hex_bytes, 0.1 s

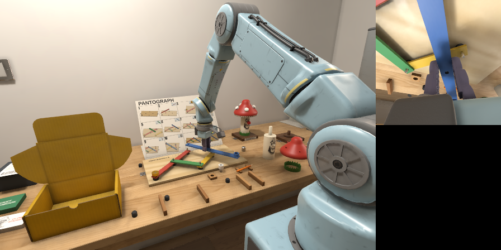R 60 333 745, 0 100 0, 61 0 79, 21. Base. Camera 403, -1 29 96, 100 5 0

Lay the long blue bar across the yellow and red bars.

80E8528028017FD71CFFF800800800
